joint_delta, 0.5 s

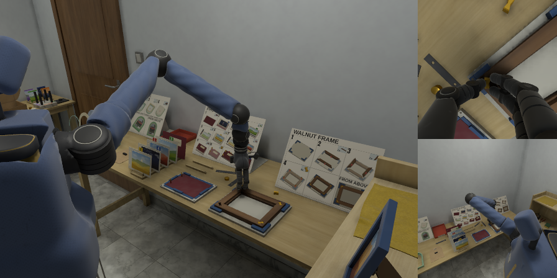R joints 111 24 105 113 61 8 -40, 342 -815 55, 1 0 -100, -100 10 -1, 6, tips 0 -14 177, 15 14 178, -15 14 178. Torso joints 641. Base. Camera -906 -435 874, 90 -17 -41, -20 -98 -4

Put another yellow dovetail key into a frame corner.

R500500500500500500500509t500496500i500504500m500504500 B500500500
